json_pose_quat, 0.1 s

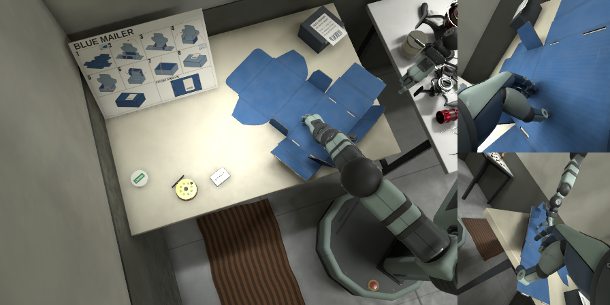R 356 -308 93, 6 29 -95, 24 92 30, 42, tips 13 2 99, 13 77 100, 5 37 62, -8 34 55. L 527 -29 15, 0 0 -100, -81 59 0, 43, tips 13 -10 105, 18 -65 105, 4 -66 105, -10 -68 102. Base. Camera 478 509 1291, 18 -22 -96, -80 -60 -1
{"right": {"position": [0.356, -0.308, 0.093], "rotation": [0.011, 0.125, 0.981, 0.151], "gripper": 0.042, "thumb": [0.013, 0.002, 0.099], "index": [0.013, 0.077, 0.100], "middle": [0.005, 0.037, 0.062], "ring": [-0.008, 0.034, 0.055]}, "left": {"position": [0.527, -0.029, 0.015], "rotation": [0.001, -0.455, 0.890, -0.001], "gripper": 0.043, "thumb": [0.013, -0.010, 0.105], "index": [0.018, -0.065, 0.105], "middle": [0.004, -0.066, 0.105], "ring": [-0.010, -0.068, 0.102]}, "base": [0.000, 0.000, 0.000]}

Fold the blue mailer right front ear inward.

{"right": {"position": [0.358, -0.308, 0.093], "rotation": [0.010, 0.125, 0.981, 0.151], "gripper": 0.031, "thumb": [0.055, 0.038, 0.092], "index": [0.017, 0.103, 0.094], "middle": [0.004, 0.064, 0.098], "ring": [-0.010, 0.044, 0.082]}, "left": {"position": [0.525, -0.027, 0.003], "rotation": [0.001, -0.454, 0.891, 0.003], "gripper": 0.045, "thumb": [0.013, -0.012, 0.105], "index": [0.018, -0.071, 0.106], "middle": [0.004, -0.069, 0.106]}}
